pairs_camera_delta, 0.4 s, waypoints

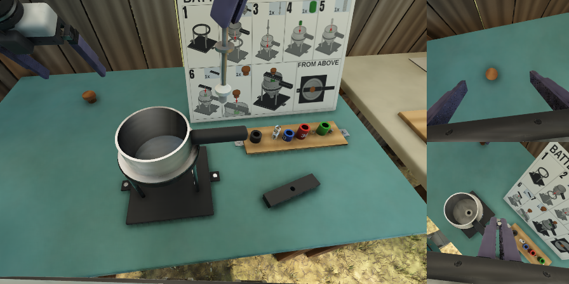R 16 -151 222, -27 35 90, 70 -57 43, 7. L -348 -175 483, -3 22 98, 100 -5 4, 128. Base. Camera 397, 0 -61 -79

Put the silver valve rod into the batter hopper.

R: position x=-80 y=+26 z=-40 rotation rx=-0.1 ry=-5.3 rz=-6.6 grip=-7 | L: position x=+0 y=-1 z=+0 | base forward=+0 left=+0 turn_left=+0.0
